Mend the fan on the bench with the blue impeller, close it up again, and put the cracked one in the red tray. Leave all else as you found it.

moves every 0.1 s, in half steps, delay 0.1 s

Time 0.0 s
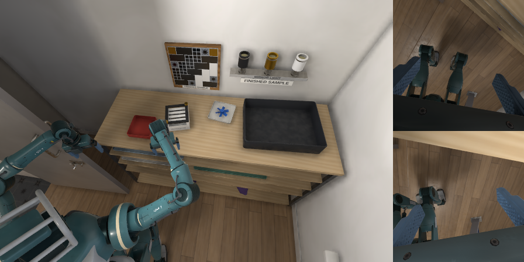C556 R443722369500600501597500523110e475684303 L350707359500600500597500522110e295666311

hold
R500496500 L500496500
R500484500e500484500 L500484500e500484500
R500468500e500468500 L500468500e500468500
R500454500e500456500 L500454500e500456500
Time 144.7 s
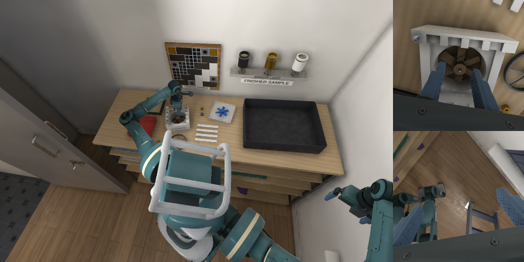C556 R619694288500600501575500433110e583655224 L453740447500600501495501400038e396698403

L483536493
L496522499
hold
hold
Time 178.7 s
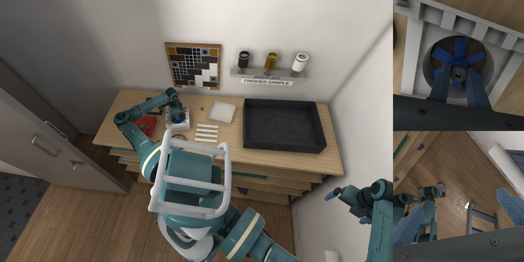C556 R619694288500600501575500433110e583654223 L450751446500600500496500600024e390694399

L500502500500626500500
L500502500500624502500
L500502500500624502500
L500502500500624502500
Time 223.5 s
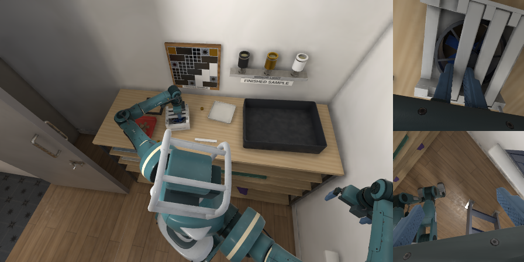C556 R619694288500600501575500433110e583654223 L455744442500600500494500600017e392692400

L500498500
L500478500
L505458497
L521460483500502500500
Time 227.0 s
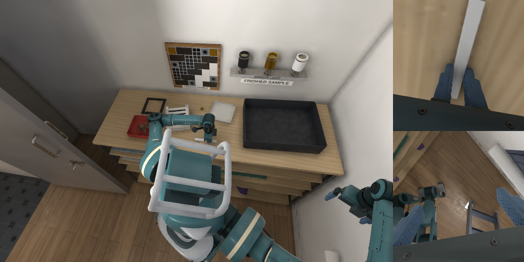C556 R619694288500600501575500433110e583654223 L500761404500600500516500599017e425715413

L439436541500490500500
L425436551500488500500
L421438554500488500500
L416442556498488500500
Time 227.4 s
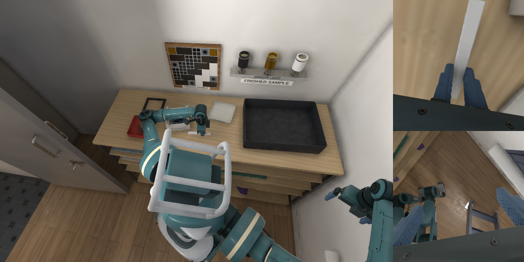C556 R619694288500600501575500433110e583654223 L488748412500600501510499600017e414706412

L414444555500488502500
L414450557500488502500
L414456557500488500500
L421472554500488500500
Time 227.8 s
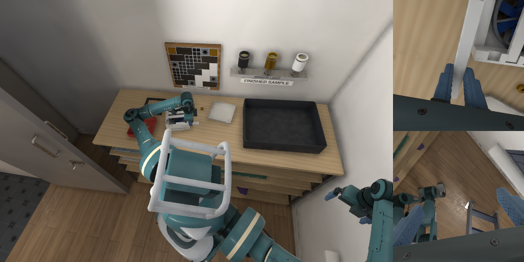C556 R619694288500600501575500433110e583654223 L471737424500600500501500600017e399696406

L430490546500490500500
L455512531500494502500
L477526517
L493536505502498500500
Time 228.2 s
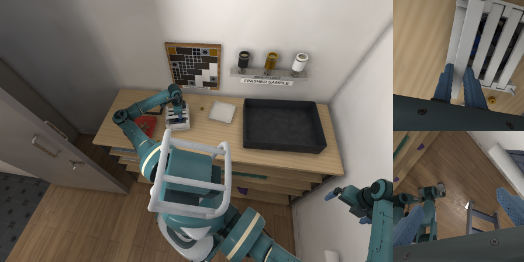C556 R619694288500600501575500433110e583654223 L457734433501600500494500600017e390690400

L498536502
L500526500
L500510500
hold
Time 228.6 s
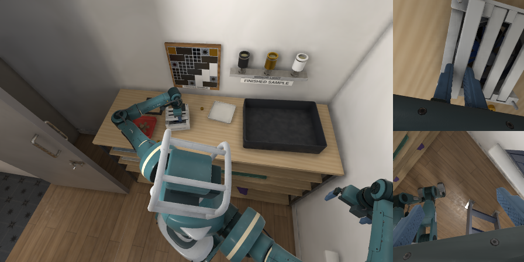C556 R619694288500600501575500433110e583654223 L456741434500600500494500600017e389690399

hold
L500500502514500504500
L497502506525502510500
L497504504525502508500
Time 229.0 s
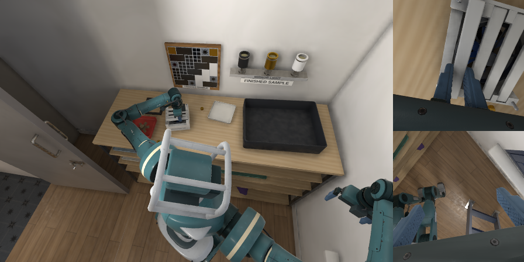C556 R619694288500600501575500433110e583654223 L456741434500600504494496600017e389690398

L500504502517500505500
L502504500
L504502501
L504502501501500496500
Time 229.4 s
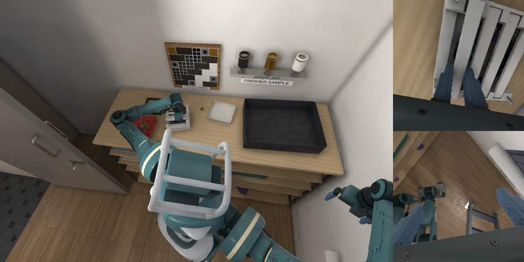C556 R619694288500600501575500433110e583654223 L456742435495598517494483598017e388689398

L502502500501500492500
L501502496
L501502492
L499504494494500499500
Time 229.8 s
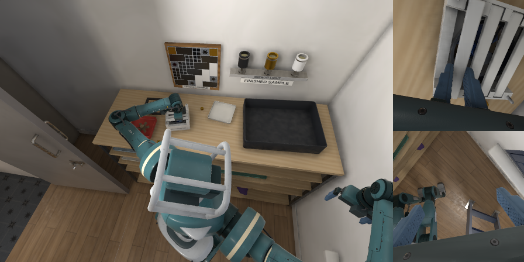C556 R619694288500600501575500433110e583654223 L456742435499598517494483598017e387688396

L498504498486500498500
L498506498478500499500
L500508498476500498500
L500510500482500499500
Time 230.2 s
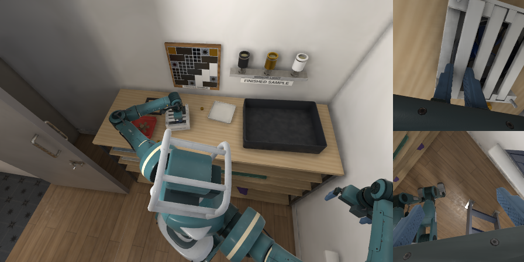C556 R619694288500600501575500433110e583654223 L456743434500600509494491599017e388689397

L500508500490500500500
hold
L500500500498500500500
hold
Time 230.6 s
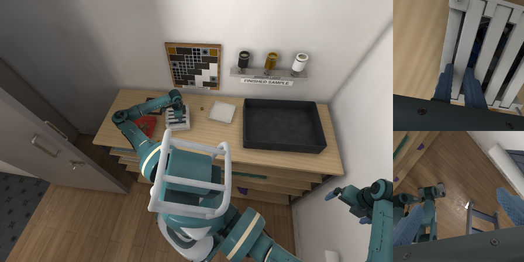C556 R619694288500600501575500433110e583654223 L456744434500600501494499600017e390691399

hold
L500500500500500500510
L500500500500500500503
L500498500
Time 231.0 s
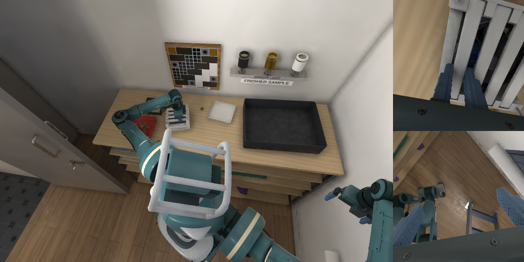C556 R619694288500600501575500433110e583654223 L456744434500600500494500600022e390691399

L500482502
L495466503500496500500
L482464522500482500500
L465472545500462500500
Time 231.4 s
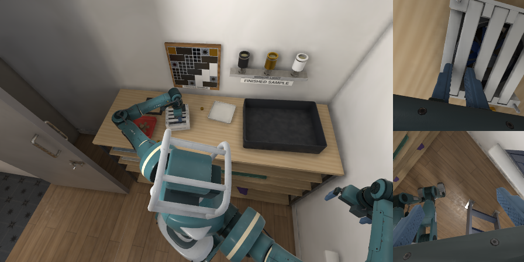C556 R619694288500600501575500433110e583654223 L456741434500600500493500600020e390690399

L444486572500440500500
L429492588500426500511
L422498595502420500500
L422502597502418500500
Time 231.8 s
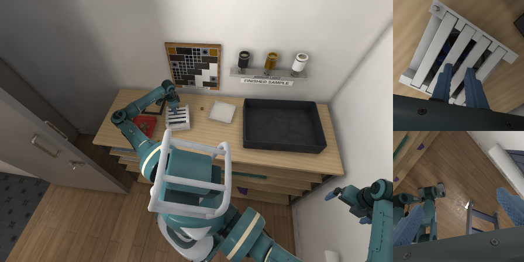C556 R619694288500600501575500433110e583654223 L445737448500600499456501590020e389690398

L422508599502418500500
L424514597502418500500
L429532592502422502500
L437548581502432502500e549522536
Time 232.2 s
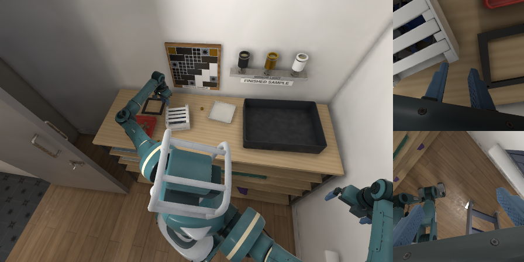C556 R619694288500600501575500433110e583654223 L430738468501600500414501550031e394693402

L455560556502452502500
L475556532502474500500
L490538513
L497516504502498502500
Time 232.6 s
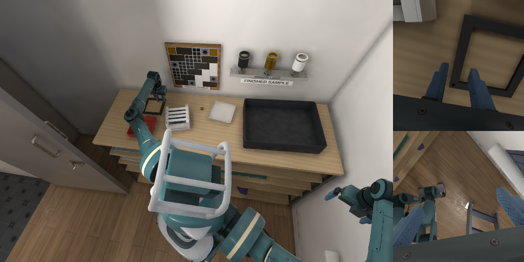C556 R619694288500600501575500433110e583654223 L420749480501600499401501516031e402697407

hold
hold
L500522502
L500544500
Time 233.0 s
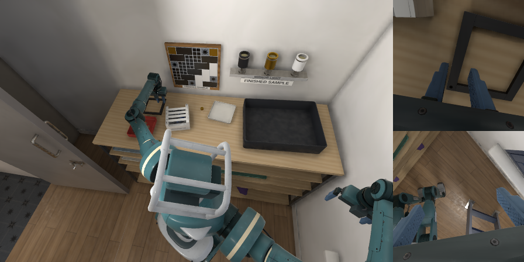C556 R619694288500600501575500433110e583654223 L420751481500600500401500515031e402698407

L501546492
L500532486
L499522484
L497518483
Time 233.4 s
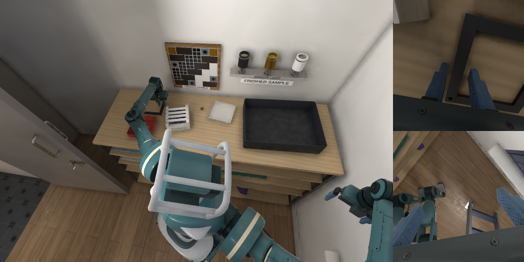C556 R619694288500600501575500433110e583654223 L420759479500600500401500515031e401700406

L500514490500502498500
L500508498500502498469
L500504500500500500500
L500502500
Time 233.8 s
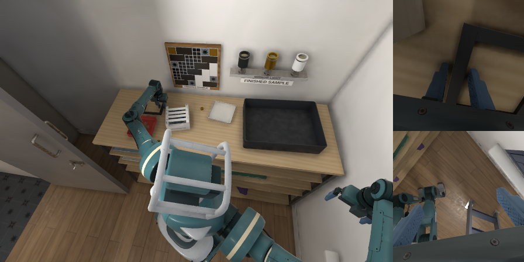C556 R619694288500600501575500433110e583654223 L419762477500600500401500516026e398699405

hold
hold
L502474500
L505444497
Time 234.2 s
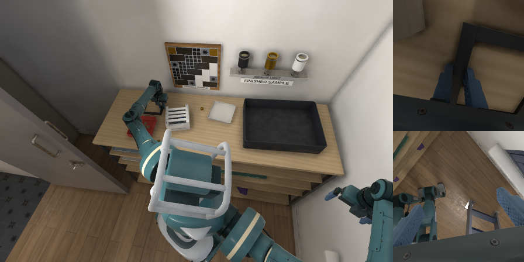C556 R619694288500600501575500433110e583654223 L419762477500600500401500516018e399699405

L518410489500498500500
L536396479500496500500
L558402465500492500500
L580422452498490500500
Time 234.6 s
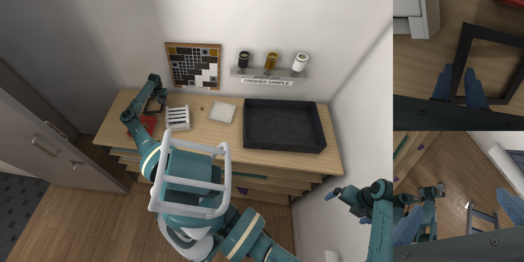C556 R619694288500600501575500433110e583654223 L423746475500600501401500514017e397695404

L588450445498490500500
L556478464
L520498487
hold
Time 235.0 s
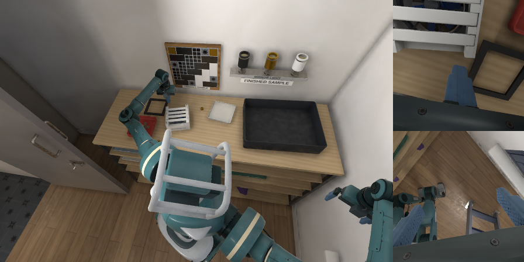C556 R619694288500600501575500433110e583654223 L438734465499600500400499509000e396694404

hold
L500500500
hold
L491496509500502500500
